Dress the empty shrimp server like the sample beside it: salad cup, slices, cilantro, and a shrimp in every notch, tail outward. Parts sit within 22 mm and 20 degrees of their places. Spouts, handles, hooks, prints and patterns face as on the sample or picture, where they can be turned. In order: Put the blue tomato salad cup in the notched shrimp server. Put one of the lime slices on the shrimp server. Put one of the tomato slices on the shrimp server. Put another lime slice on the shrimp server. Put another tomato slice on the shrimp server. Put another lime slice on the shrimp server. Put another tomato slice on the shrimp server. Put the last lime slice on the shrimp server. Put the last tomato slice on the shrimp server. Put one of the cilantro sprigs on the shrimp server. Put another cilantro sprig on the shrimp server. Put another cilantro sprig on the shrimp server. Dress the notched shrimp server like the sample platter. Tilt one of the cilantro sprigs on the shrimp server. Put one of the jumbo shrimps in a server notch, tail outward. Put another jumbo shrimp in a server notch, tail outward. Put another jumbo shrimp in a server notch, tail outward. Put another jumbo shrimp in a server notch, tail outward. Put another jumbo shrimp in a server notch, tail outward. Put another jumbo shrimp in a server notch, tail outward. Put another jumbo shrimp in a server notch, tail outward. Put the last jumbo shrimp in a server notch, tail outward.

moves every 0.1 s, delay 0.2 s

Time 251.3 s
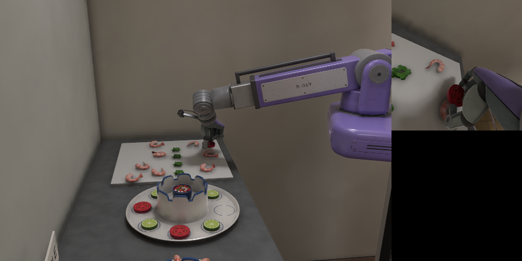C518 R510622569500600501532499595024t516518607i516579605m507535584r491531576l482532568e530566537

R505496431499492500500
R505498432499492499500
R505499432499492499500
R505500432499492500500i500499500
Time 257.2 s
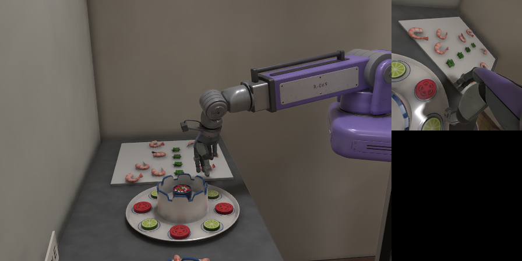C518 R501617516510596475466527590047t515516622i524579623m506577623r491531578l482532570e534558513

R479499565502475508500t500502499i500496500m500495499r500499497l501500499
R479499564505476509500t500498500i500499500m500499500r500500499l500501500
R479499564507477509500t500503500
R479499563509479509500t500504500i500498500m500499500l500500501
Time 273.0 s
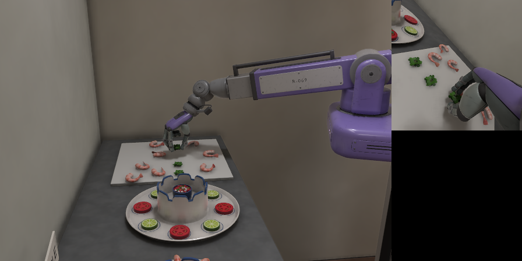C518 R480619565499600500406499466026t515527622i524567623m507568623r492530576l482532569e529564570

hold
R498497490500499500500
R496495477500497500500
R492495461500494500500
R490497449500491500500
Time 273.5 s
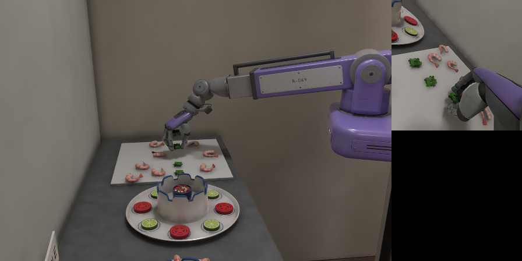C518 R479618563499600500406499465026t515527622i524567623m507568623r492530576l482532569e528564567

R488499441500487500500
R488499437499483500500
R487500436499481500500
R487500435499480500500
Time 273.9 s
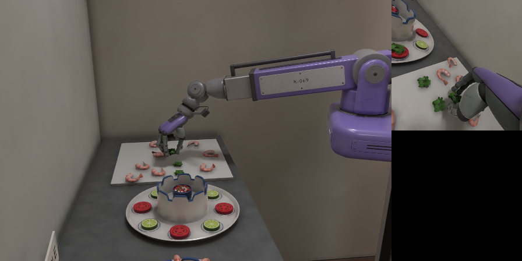C518 R475617542499600500412499453026t515527622i524567623m507568623r492530576l482532569e522563552

R487500435500479500500
R487499436499478500500
R487499436499479500500
R487499436499479500500
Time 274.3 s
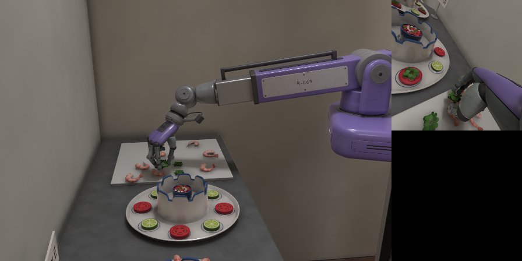C518 R470618517499600501428500431026t515527622i524567623m507568623r492530576l482532569e511563536

R488500436499481500500
R488501439499483500500
R489503445499486500500
R491505455499489500500
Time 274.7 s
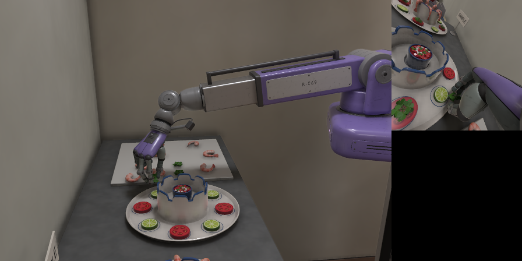C518 R464618492500600500449500414026t515527622i524567623m507568623r492530576l482532569e499564518

R494509469499493500500i500501500r499501502l500501502
R496512481500496500500
R499511492500498500500
R500508498
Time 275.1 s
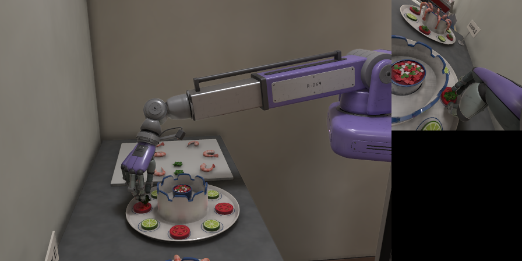C518 R461621475500600500461500408026t515527622i524567623m507568623r491531577l482532569e493567507

hold
hold
R501499501
hold
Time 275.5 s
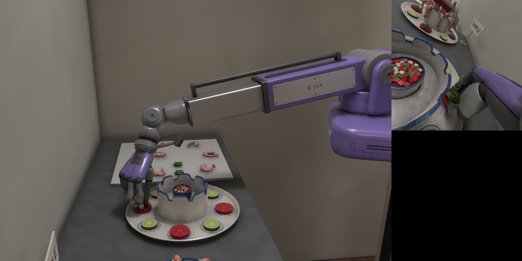C518 R461624474500600500462500407026t515527622i524568623m507568623r491531578l481532570e492569506

hold
hold
hold
hold
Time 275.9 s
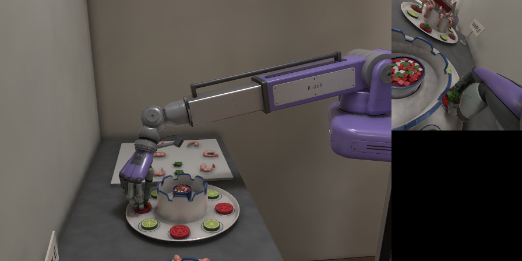C518 R461624474500600500462500407026t515527622i524568623m507568623r491531578l481532570e492569506

Rt500497500i500503500m500503500
Rt500493500i500507500m500507500
Rt500493500i500507500m500507500
hold
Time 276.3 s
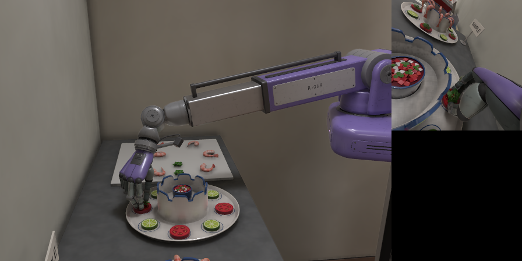C518 R461624474500600500462500407029t515526622i524569623m507569623r491531578l481532570e492569506

hold
hold
hold
hold
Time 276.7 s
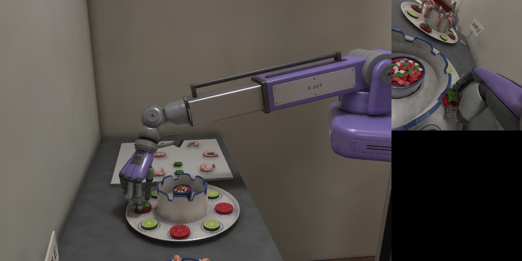C518 R461624474500600500462500407040t515520622i524575623m507575623r491531578l481532570e492569506

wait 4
R501497500
R501495500
R501490500
R501484501
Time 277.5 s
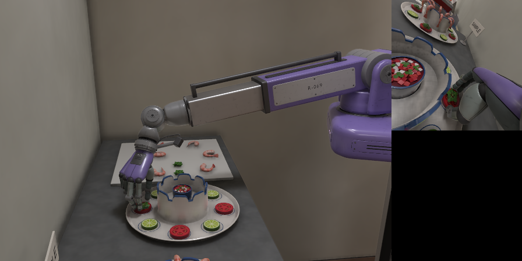C518 R461624474500600500462500407041t515520622i524575623m507575623r491531578l481532570e492569506

R501481501
R501481501
R501486501
R501492501
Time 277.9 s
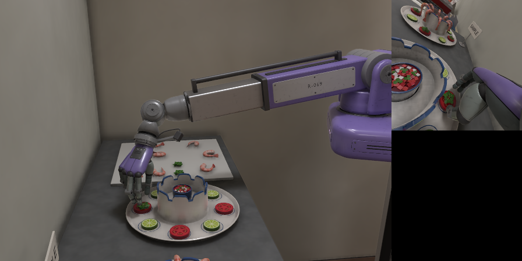C518 R461618474500600500462500407041t515520622i524575623m507575623r491531578l481532570e492563506

hold
hold
hold
hold
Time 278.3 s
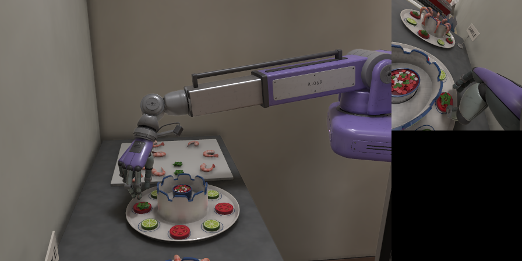C518 R461615474500600500462500407041t515520622i524575623m507575623r491531578l481532570e492562506

R503492506
R505486515499501501500
R510487531499503501500
R514493546500506500500
R517499557500508500500
R519502562500510500500
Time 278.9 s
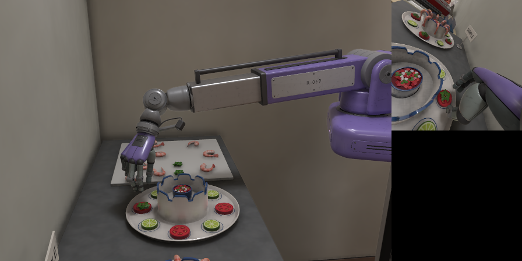C518 R463612482499600500460499408041t515520622i524575623m507575623r491531578l481532570e497559515

R519504564500512500500
R519505564500513500500
R519506564500513500500
R519506563501512500500
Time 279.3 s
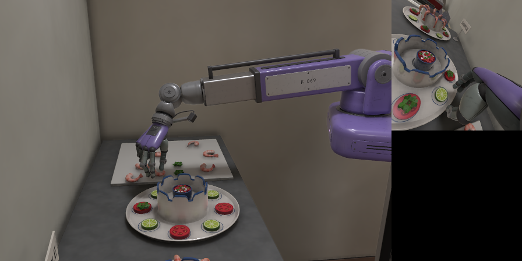C518 R470613506499600499447499415041t515520622i524575623m507575623r491531578l481532570e508560535

R519506563501511500500
R517505559501510500500
R515505552500508500500
R513505543500506500500
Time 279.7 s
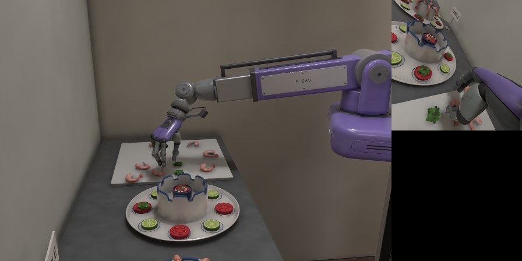C518 R477616530499600499434498425041t515520622i524575623m507575623r491531578l481532570e519562553

R509506531501504499500
R506506521501503499500
R503504511
hold
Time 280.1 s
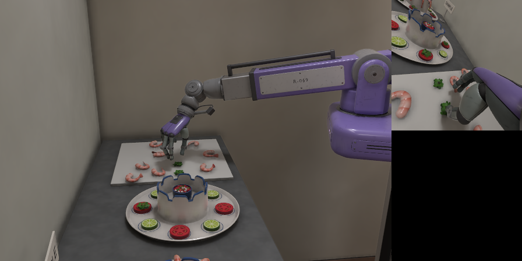C518 R481618546499600499428499430041t515520622i524575623m507575623r491531578l481532570e523564563

R501499501
hold
hold
R501508501
R502517501
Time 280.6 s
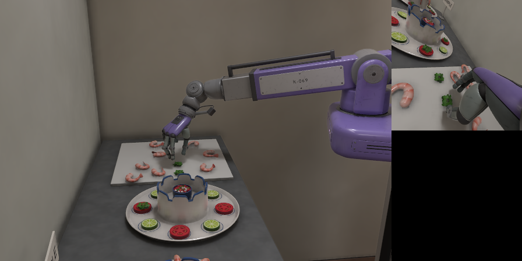C518 R481619548499600499428499431041t515520622i524575623m507575623r491531578l481532570e523564563

R502520501
R502517500
R501509500
hold
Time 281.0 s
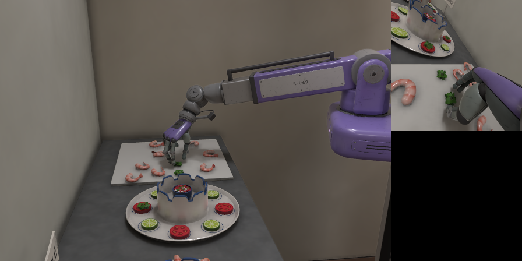C518 R482625548499600499428499431041t515520622i524575623m507575623r491531578l481532570e523570563

R501500501
hold
Rt500501500
Rt500505500i500495500m500497500
Rt500506500i500494500m500495500
Rt500505500i500494500
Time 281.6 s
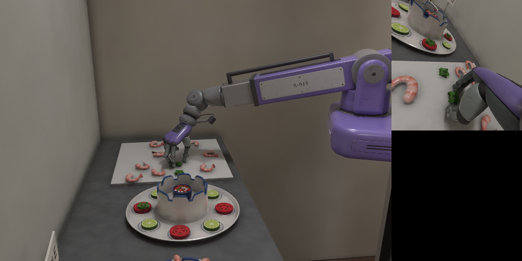C518 R482626548500600499428499431040t515520622i524575623m507575623r491531578l481532570e523571563

Rt500505500i500496500m500495500
Rt500501500m499500500r500500499l501500500
Rt500502500r500499498l501500499
Ri500499500m499500500
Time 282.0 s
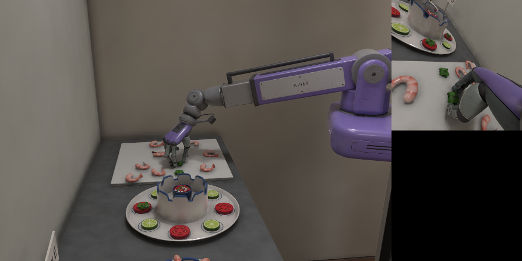C518 R482626548500600499428499431029t515525622i524568623m506569623r491531578l481532570e523571563

Rm500499500r500499498
hold
Rt500502500r500500498
Rl501500500
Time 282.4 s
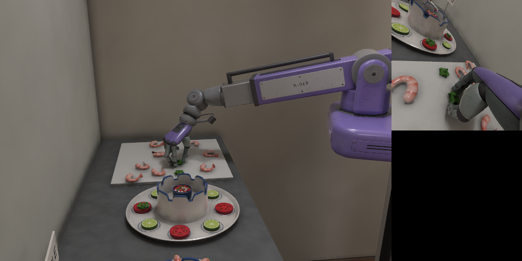C518 R482626548500600499428499431029t515525622i524567623m506570623r491531577l482532569e523571563

hold
Rt500503500m500499500l501500500
hold
hold
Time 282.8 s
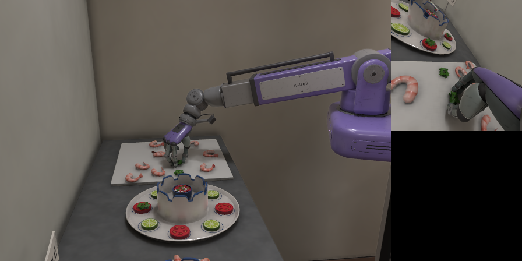C518 R482626548500600499428499431028t515525622i524567623m506569623r491531576l482532568e523571563

Rt500502499
Rm500499500
hold
R500498500
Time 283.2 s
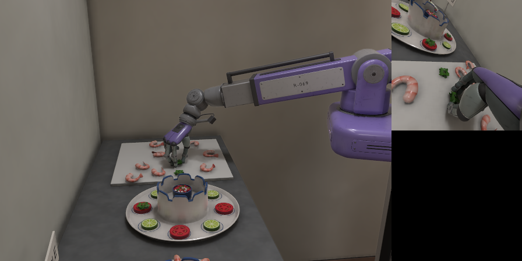C518 R482626548500600499428499431026t515527622i524567623m506568623r491531576l482532568e523571563

R500495500
R501491500
R501486501r501500500
R501483501
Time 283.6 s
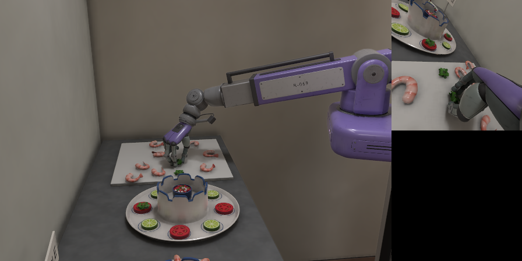C518 R482626548499600499428499431025t515528621i524567623m506568623r491531576l482532568e523570563

R501483501t500499501i500501500r500501502l500501502
R501487500
R501493500r499500501
Rl500500501
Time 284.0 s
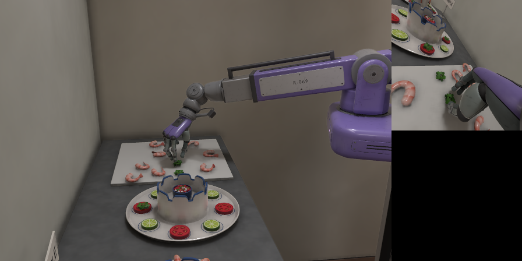C518 R482620548499600499428499431026t515527622i524568623m506568623r492531577l482532569e524565563

hold
hold
Rt500498500i500503500m501503500
Rt500494500i500506500m501507500
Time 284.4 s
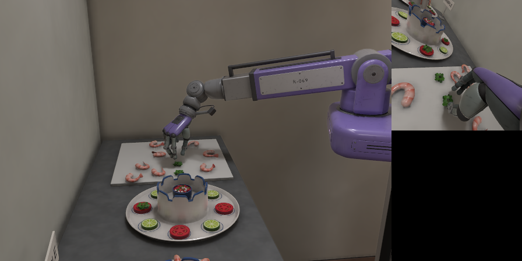C518 R482619548499600499428499431027t515526622i524569623m506568623r491531578l481532570e524564563

Ri500506500m500507500
hold
hold
hold
Rt500499500
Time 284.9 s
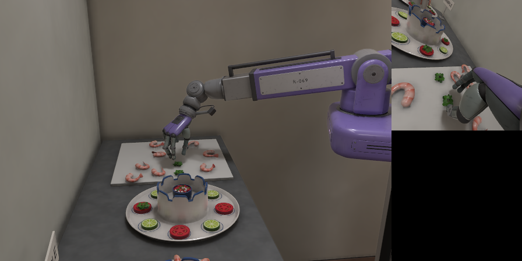C518 R482619548499600499428499431040t515520622i524575623m506575623r491531578l481532570e524564563

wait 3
R500498501
hold
R501498500
R501498500
R501497500
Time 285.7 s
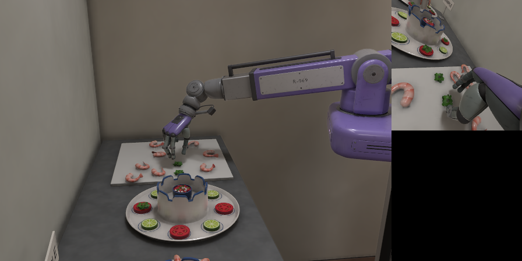C518 R482618548499600499428499431040t515520622i524575623m506575623r491531578l481532570e524564563

R501496501
hold
hold
hold
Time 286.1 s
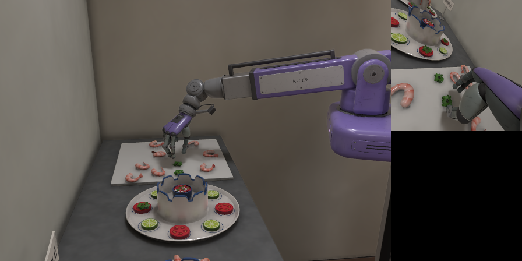C518 R482617548499600499428499431040t515520622i524575623m506575623r491531578l481532570e524563563

R501499500
hold
hold
R500502501
R500504501
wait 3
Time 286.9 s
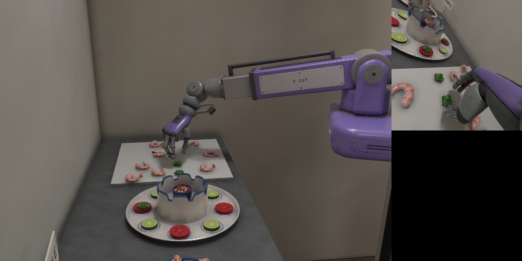C518 R482619548500600499428499431040t515520622i524575623m506575623r491531578l481532570e523564563

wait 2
R500509500
R500518500
R500520501
R501516501
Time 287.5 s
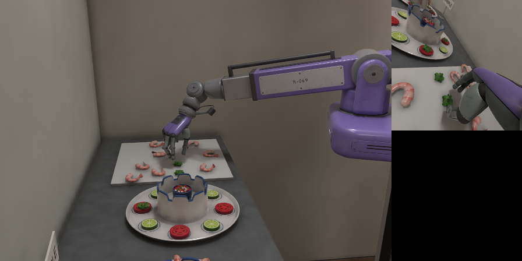C518 R481621548499600499428499431040t515520622i524575623m506575623r491531578l481532570e523567563

R501509501
hold
hold
R501501500t500502500i500496500m500499500
